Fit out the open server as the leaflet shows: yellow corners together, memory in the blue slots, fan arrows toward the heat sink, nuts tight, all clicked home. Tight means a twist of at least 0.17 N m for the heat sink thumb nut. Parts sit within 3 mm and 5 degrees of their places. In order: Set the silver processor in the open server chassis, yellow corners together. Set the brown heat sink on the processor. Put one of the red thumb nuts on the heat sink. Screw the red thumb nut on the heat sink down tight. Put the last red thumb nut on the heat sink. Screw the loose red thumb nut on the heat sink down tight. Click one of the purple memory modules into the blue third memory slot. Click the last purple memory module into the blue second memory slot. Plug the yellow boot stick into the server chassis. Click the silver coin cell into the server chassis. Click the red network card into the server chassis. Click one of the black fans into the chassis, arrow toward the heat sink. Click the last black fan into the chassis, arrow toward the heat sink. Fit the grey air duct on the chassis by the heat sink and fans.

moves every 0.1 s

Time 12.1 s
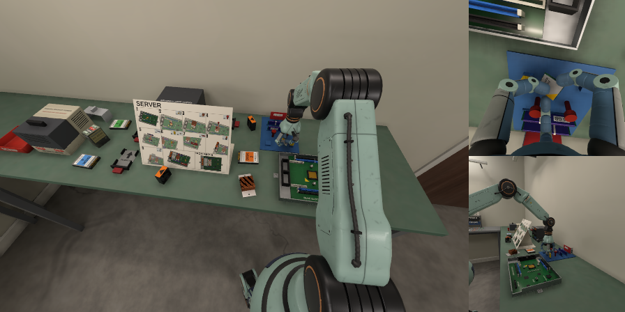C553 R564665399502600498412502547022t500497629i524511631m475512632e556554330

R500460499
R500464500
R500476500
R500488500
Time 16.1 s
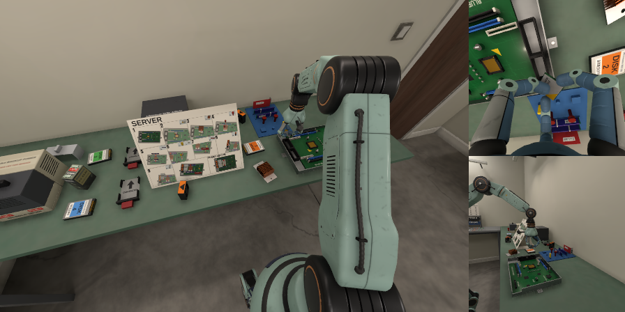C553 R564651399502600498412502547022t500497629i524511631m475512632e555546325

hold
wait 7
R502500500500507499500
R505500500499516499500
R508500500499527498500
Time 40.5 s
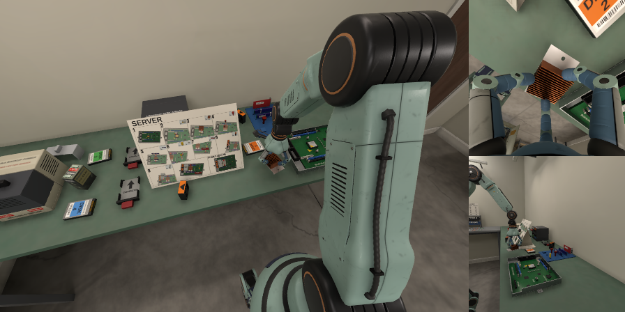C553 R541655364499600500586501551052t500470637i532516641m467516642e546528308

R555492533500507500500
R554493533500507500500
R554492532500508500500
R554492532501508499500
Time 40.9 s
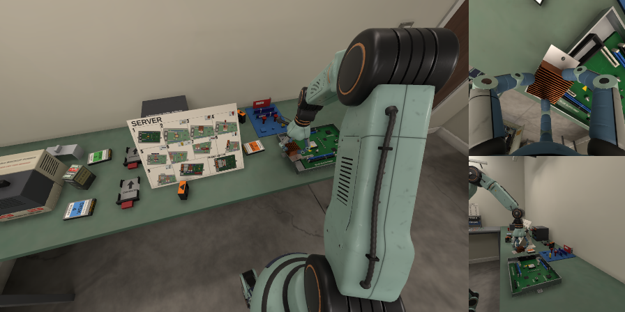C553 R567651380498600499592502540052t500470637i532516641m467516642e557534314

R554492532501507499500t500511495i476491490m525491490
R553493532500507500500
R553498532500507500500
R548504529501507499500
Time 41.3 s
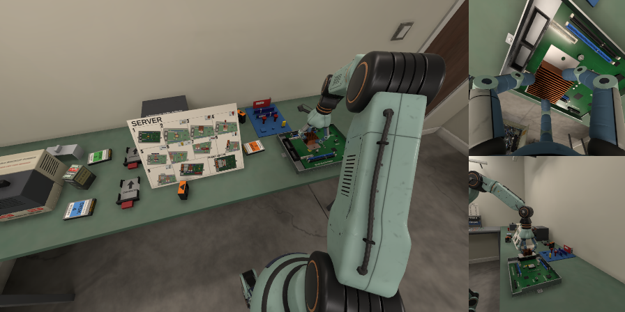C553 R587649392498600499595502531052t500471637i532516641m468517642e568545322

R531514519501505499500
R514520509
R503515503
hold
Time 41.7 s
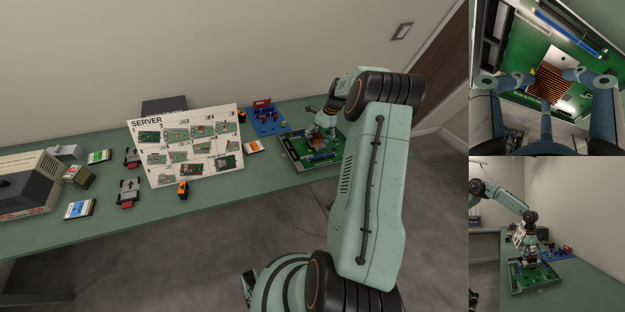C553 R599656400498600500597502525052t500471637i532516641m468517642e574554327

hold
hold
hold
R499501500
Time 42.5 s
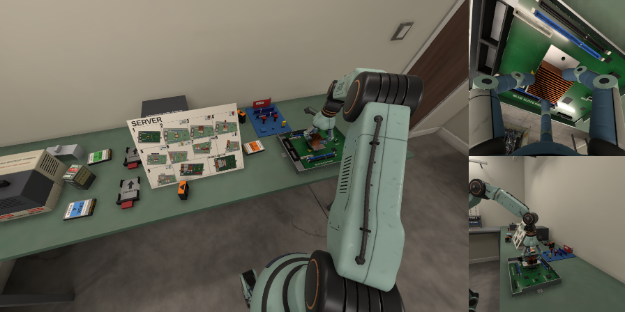C553 R598658400498600500597502526052t500471637i532516641m468517642e573555327

R499503500
R500503500
R500503500
R500502500
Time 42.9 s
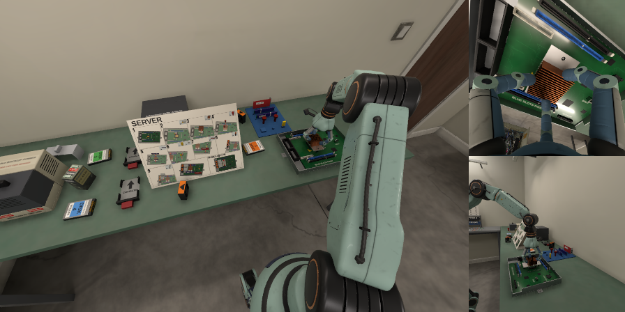C553 R598660400498600500596502526052t500472636i532517641m468517642e574556328

R500502500
R500502499
R500502499
R500502500
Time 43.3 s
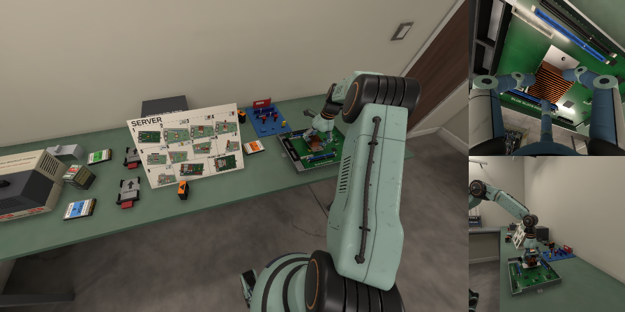C553 R598661399498600500596502526052t500472636i532517641m468517642e574556328

R500502500
R500502500
R500502500
R500503500
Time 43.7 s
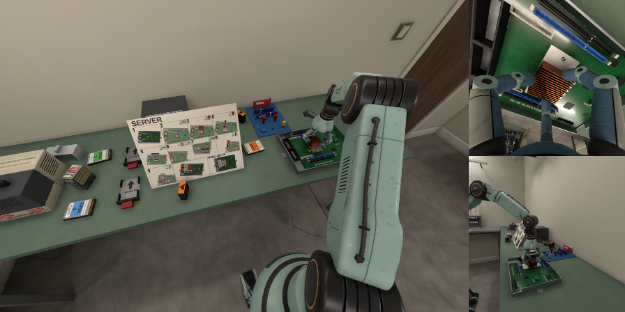C553 R598662400498600500596502526052t500472636i532517641m468517642e574557328

R500502500
R500502500
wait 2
R500499500
hold
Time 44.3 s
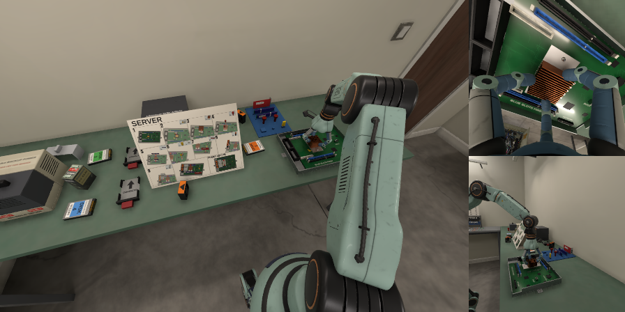C553 R598662400498600500596502526052t500472636i532517641m468517642e574557328

Rt500509496i474491490m526491490
hold
R500499500
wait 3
R500501500t500507498i482493494m519493494
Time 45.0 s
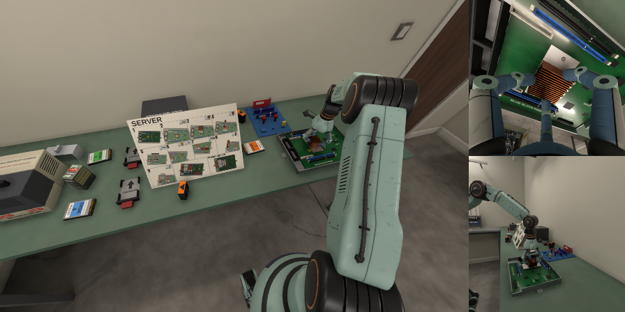C553 R598662400498600500596502526052t500472636i532517642m468517642e574557328

R500502500t500502499i494498499m506498499
R500503500t500499502i501501502m499501502
Rt500498504i502502504m497502504
Rt500496507i504503504m496503504
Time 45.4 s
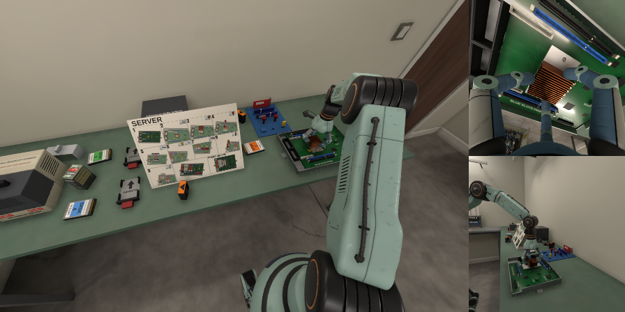C553 R598663400498600500596502526056t500470638i535518644m465518644e574557329

Rt500483509i511508504m489508503
Rt500483506i509506502m492506501
Rt500486503i506504500
Rt500493500
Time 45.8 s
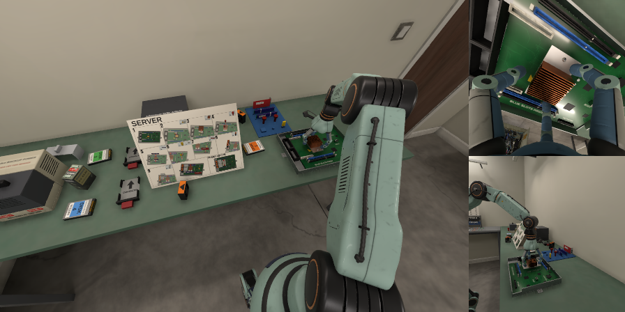C553 R598663400498600500596502526082t500453647i544525647m456525647e574558329

hold
hold
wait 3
R500498500
R500491500
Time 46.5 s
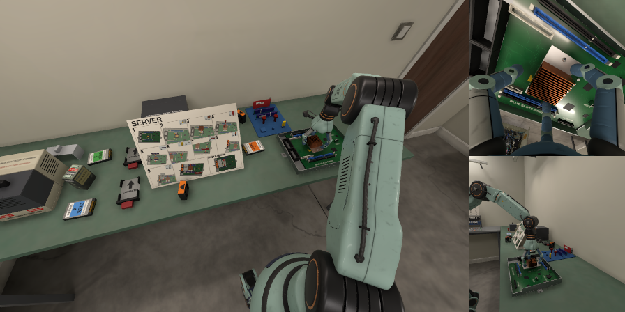C553 R598663400498600500596502526085t500449646i544525646m456525647e574557329

R500484500
R500479499
R500479499
R500487500
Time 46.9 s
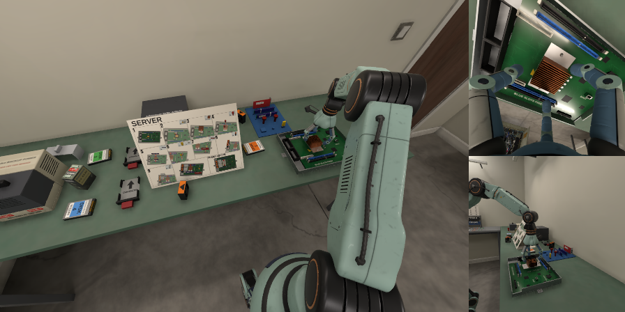C553 R598655400498600500596502526085t500449646i544525646m456525647e573553326

hold
hold
R500500500
Rt500499500i500501500
Rt500494501i505503501m495503501
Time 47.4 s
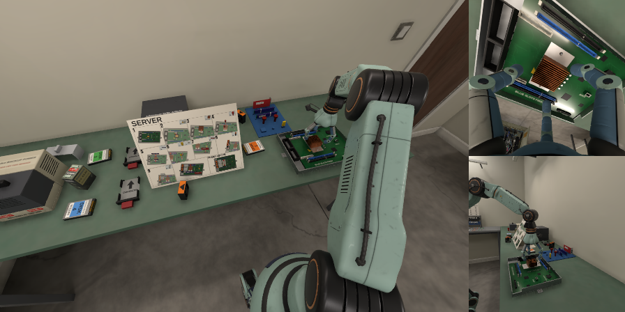C553 R598654400498600500596502526086t500449646i544525646m456525647e573553326

Rt500484502i514508502m486508502
Rt500476501i522513501m478513501
Rt500478500i522513499m478513499
Rt500486499
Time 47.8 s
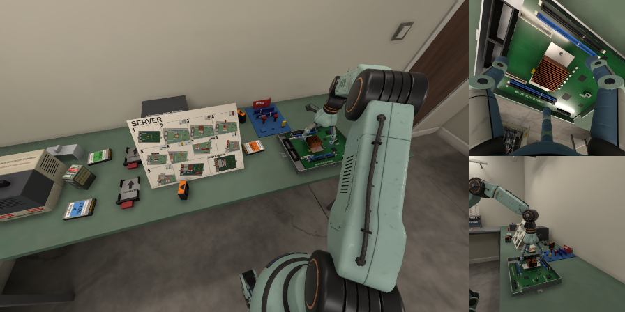C553 R598654400498600500596502526132t500426648i564537648m436537648e573553326

Rt500491498
Rt500496499
hold
hold
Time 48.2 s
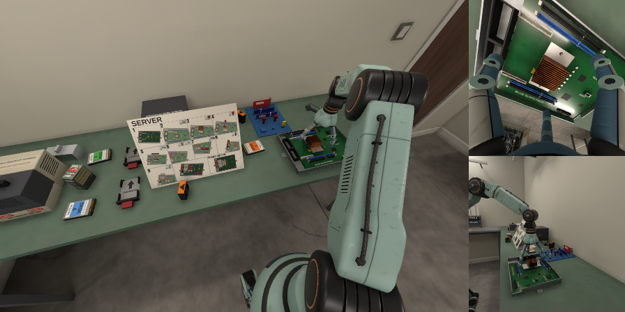C553 R598654400498600500596502526142t500418647i571541647m429541647e573553326

R496499500500493500500t500507500i494497500m506497500
R490498500500485500500t500513500i490494500m510494500
R484497500500475499500i490494500m509495500
R481496500500468499500t500509499i491495499m509495499
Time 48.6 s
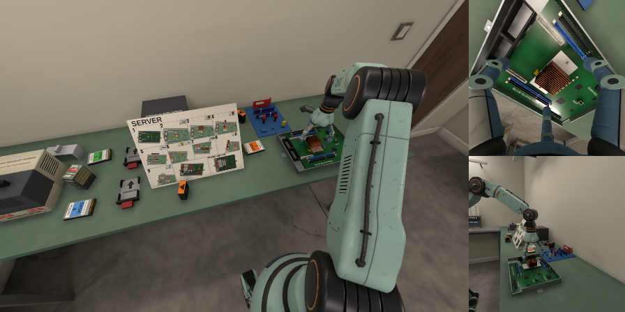C553 R593653400499600500585501552124t500430647i560535647m439535647e571551326

R479495499500464500500t500506500i491495500m509495500
R478495499500464500500t500505500i491494500m509495500
R477495499500463500500t500505500i490494500m510494500
R477496499500463500500t500506500i490494500m509495500
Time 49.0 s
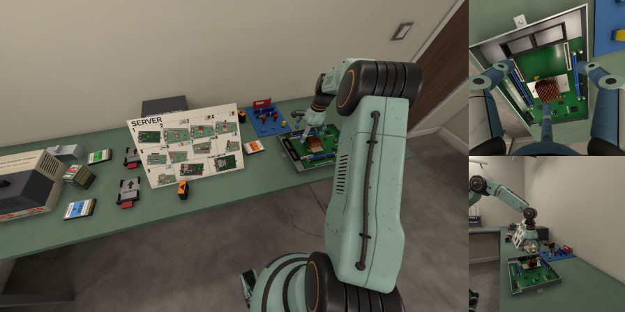C553 R584651399499600499545501589102t500437647i549528647m450529647e566548325

R477495500500462500500t500508500i490495500m509495500
R477496500500463500500t500508500i490494500m510494500
R479495500500465500500t500508500i490494500m510494500
R480495499500467500500t500508500i490494500m510494500
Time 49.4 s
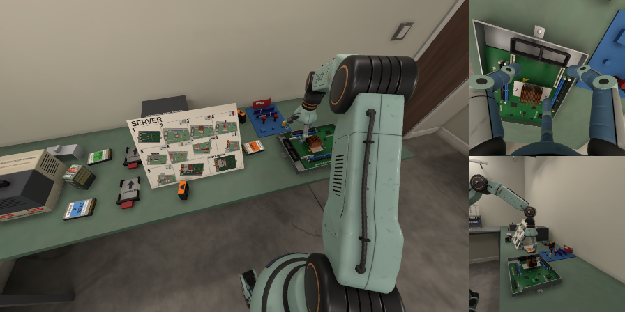C553 R574649399500600499493501600078t500447647i538522647m461522647e561545324

R485497499500475500500t500508500i489494500m510494500
R490498500500483500500t500511500i489494500m511494500
R496499500500492500500t500512500i495497500m510494500
Rt500512500i495497500m505497500
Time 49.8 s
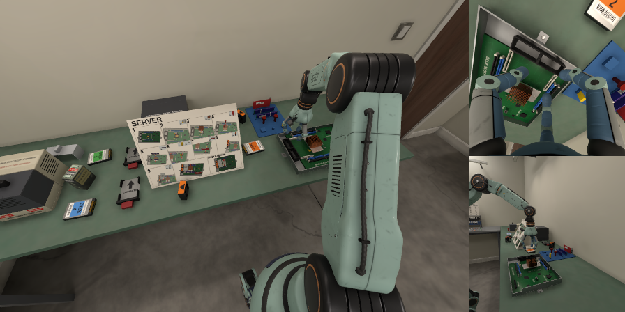C553 R570648399500600500472500596055t500458647i528516647m472516647e559544323

R500500500t500512500m503498500
Rt500502499i495497498m505497498
Rt500508497i487492495m513492495
Rt500504499i496498498m504498498 B501500500
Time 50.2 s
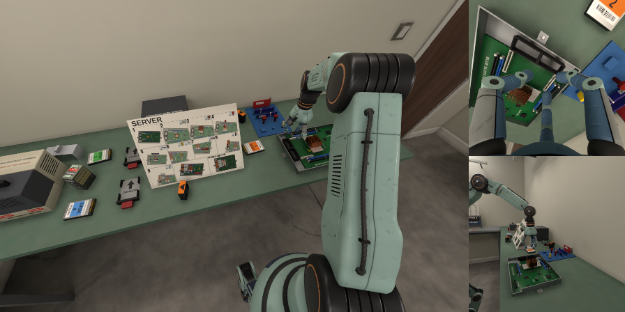C553 R570648399500600500472500596034t500469645i519511644m481511644e559544323

Rt500512498i489494496m511494496 B507503500
Rt500500502i507504503m493504503 B518507499
Rt500499502 B531512498
B543516497
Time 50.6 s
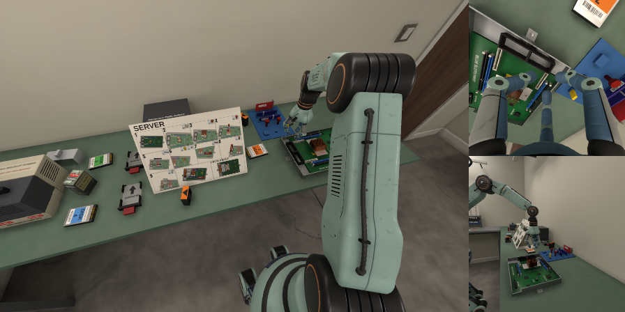C552 R570648399500600500472500596037t500472647i523513646m478513646e560544322

B551520497
B556522496
B558522496
B555521497
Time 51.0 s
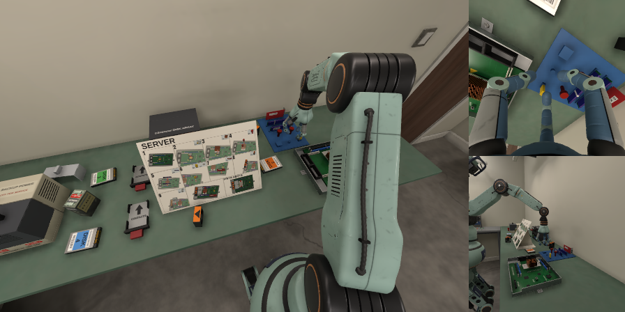C553 R571648399500600500472500596041t500472647i525514647m475514647e561544320

B549519497
B540515497
B530511498
B518507499
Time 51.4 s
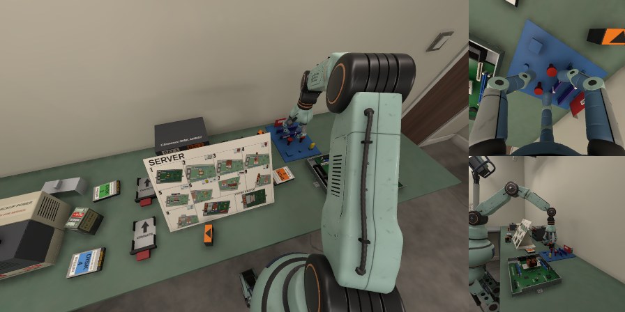C553 R571648398500600499472501596041t500472647i525514647m475514647e560544322

hold
hold
hold
hold
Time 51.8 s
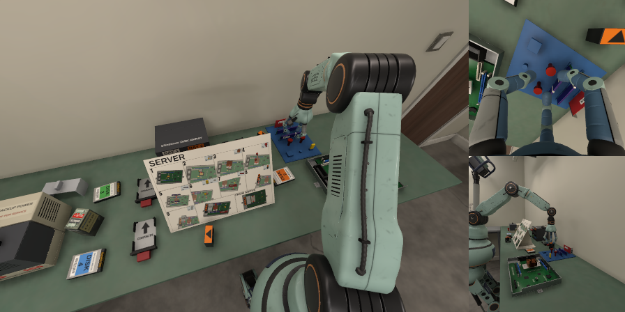C552 R570648399500600500472500596041t500472647i525514647m475514647e558544324

hold
hold
hold
R500508501
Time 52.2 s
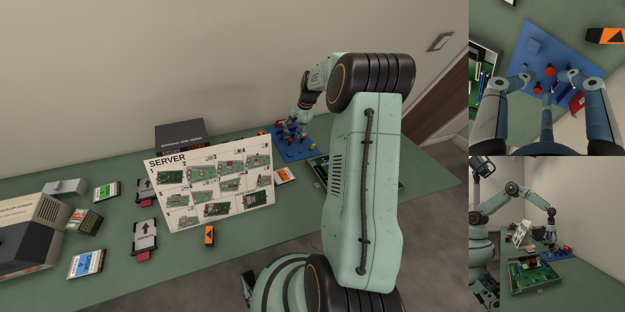C553 R570648399500600500472500596041t500472647i525514647m475514647e558544323

R500516504
R500518505
R501515504
R501509502501500500500
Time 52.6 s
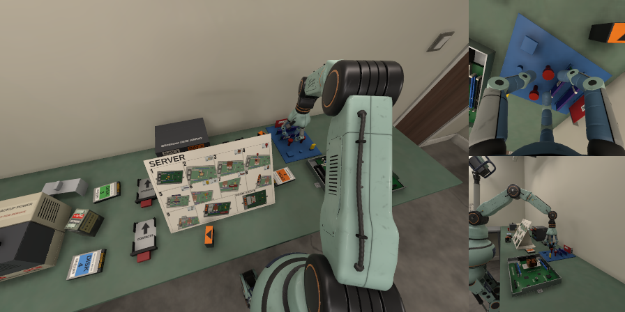C553 R571655400500600500472500596041t500472647i525514647m475514647e559548326

hold
hold
R499503501
R498506501
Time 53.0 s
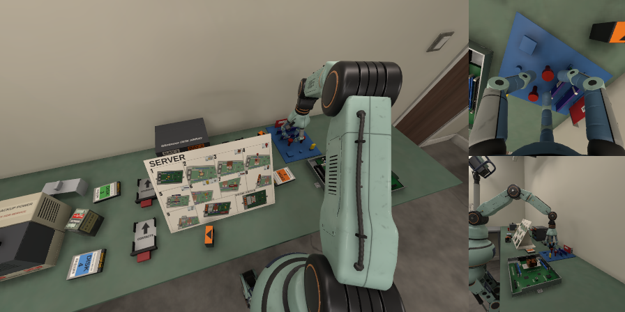C553 R570656401500600500472500596041t500472647i525514647m475514647e559549327

R498508501
R499509501
R500510500
R500510500
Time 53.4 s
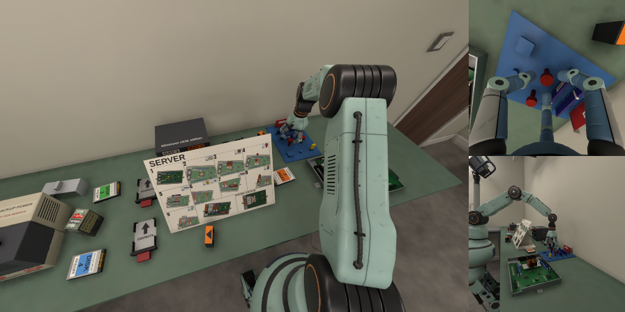C553 R570660401500600500472500596041t500472647i525514647m475514647e559551328

R500510500
R500509500
R500505500
R500502500
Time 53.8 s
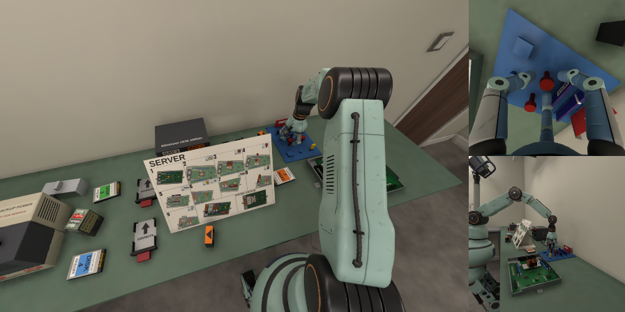C553 R570663401500600500472500596041t500472647i525514647m475514647e559553329

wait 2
Rt500506500i495497500m505497500
hold
Rt500506500m505497500
Rt500506500i495497500m505497500
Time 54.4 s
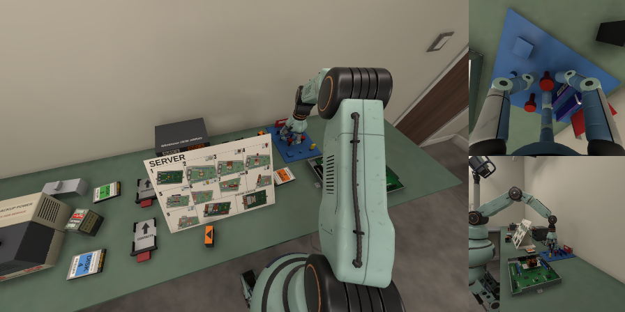C553 R570663401500600500472500596030t500477647i521512647m480512647e559553329

Rt500506500i495497500m505497500
Rt500506500i495497500m505497500
Rt500506500i495497500m505497500
Rt500503498i496498498m505497498
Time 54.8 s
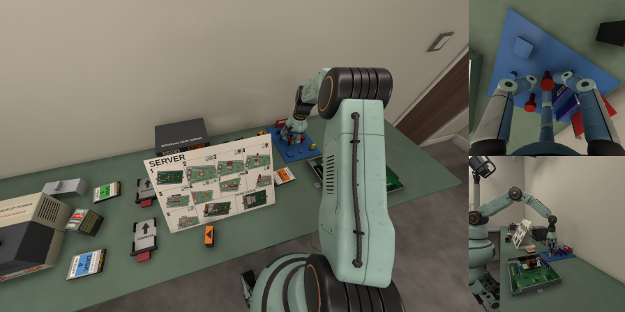C553 R570663401500600500472500596022t500482648i517510648m483510648e559553329

Rt500508496i490494495m511494494
Rt500512493i484491490m517490490
Rt500514493i483491490m517490489
Rm516490490
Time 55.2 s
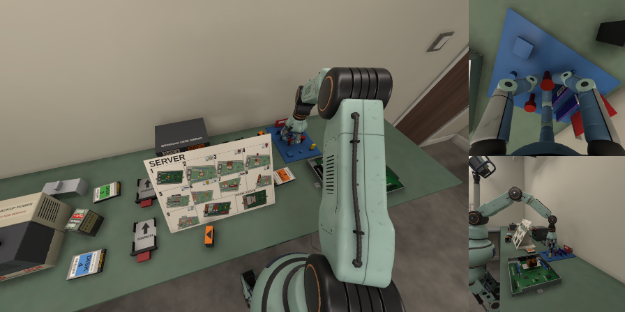C553 R570663401500600500472500596019t500484646i516509646m485509647e559553329

hold
hold
R500493500t500512494
R500486500
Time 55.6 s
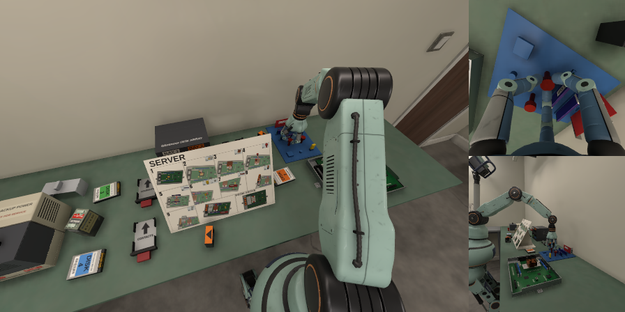C553 R570662401500600500472500596019t500484646i516509646m485509646e559552329

R500477499
R503471497500498500500
R513473485499486500500
R525478472499474500500
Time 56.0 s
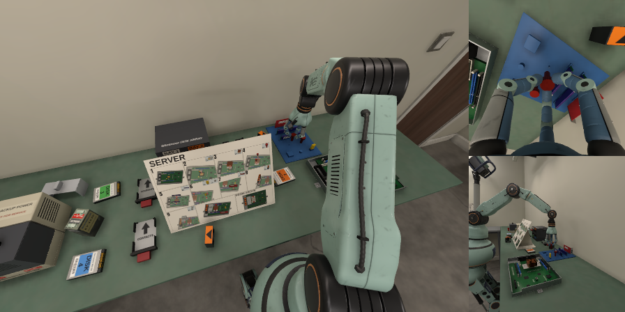C553 R573652398500600500464500593019t500484646i516509646m485509646e560545324

R534485463500466500500
R538490458500461500500
R539493456499459500500
R539493457499459500500
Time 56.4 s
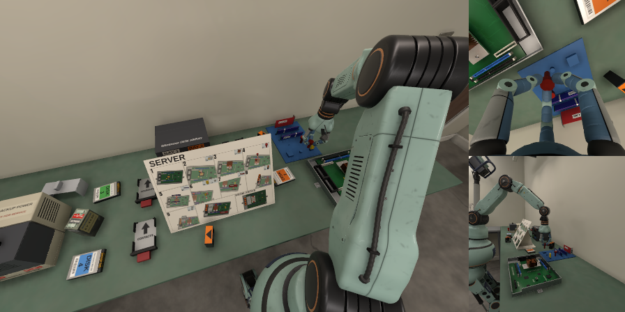C553 R588647381500600500420499560019t500484646i516509646m485509646e566534313

R539493457499459499500
R539494457499459499500
R539494456499458500500
R539494457499459500500
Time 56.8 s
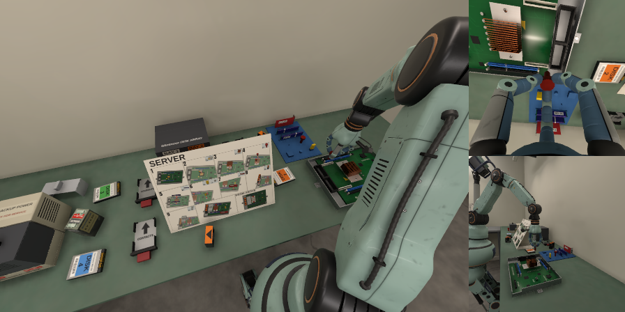C553 R605644362499600500400499503019t500484646i516509646m485509646e572527303

R538493458500460499500
R535493461500463499500
R526495470499471500500i483493491
R518497480499480500500
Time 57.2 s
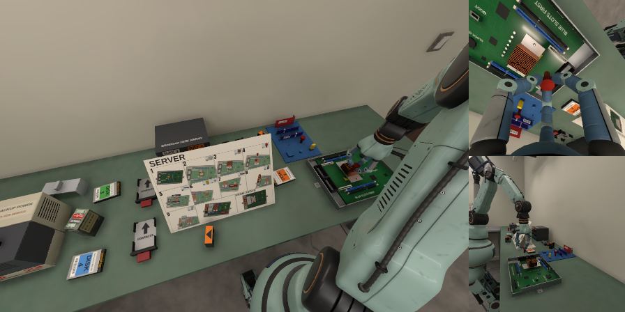C553 R619641348500600501410500457019t500484646i516509646m485509646e577523295

R509499491499490499500
hold
hold
hold
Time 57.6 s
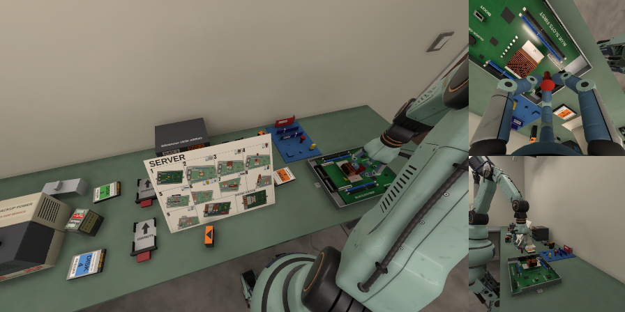C553 R622641344500600500416500445019t500484646i516509646m484509646e577523294

B500499500
B500495500
B501487499
B502479498
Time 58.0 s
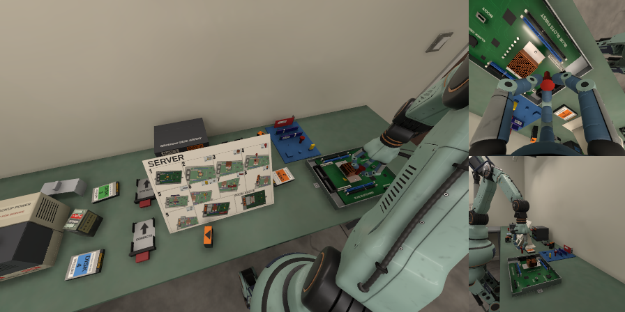C553 R623640344501600500416500445019t500484646i516509646m484509646e578523294

B503476498
B502481499
B501489499
hold
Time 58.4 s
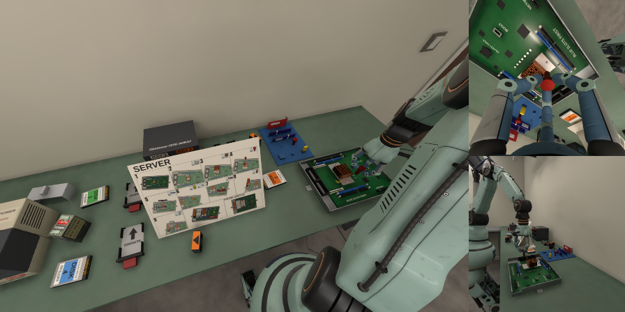C553 R622641344500600500416500445019t500484646i516509646m484509646e576523293

hold
hold
hold
hold
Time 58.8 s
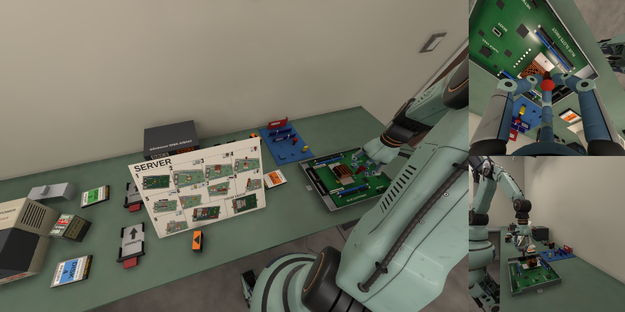C553 R622641344500600500416500445019t500484646i516509646m484509646e577523294

hold
R500501500
R500508500
R500515501
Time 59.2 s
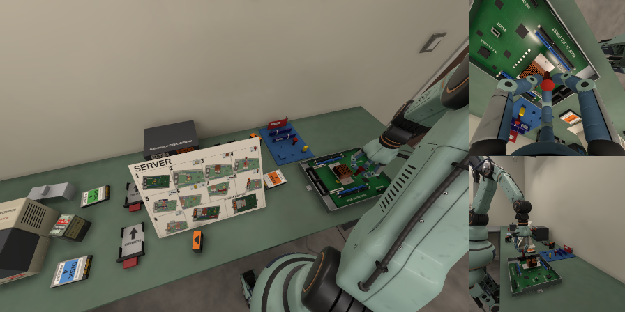C553 R622642344500600500416500445019t500484646i516509646m484509646e578523295

R500517501
R500515501
R500509500501501500500
R499503500
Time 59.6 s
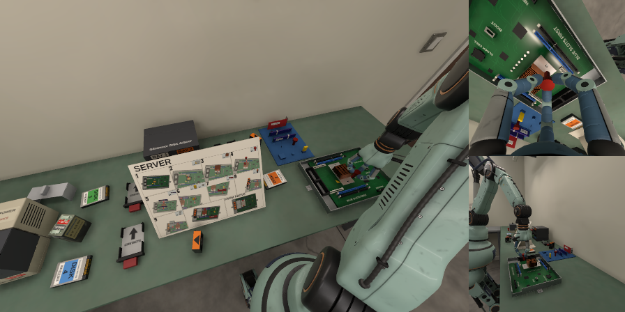C553 R622648344500600500416500446019t500484646i516509646m484509646e580526297

hold
R500500500
hold
R501504500
R501507500
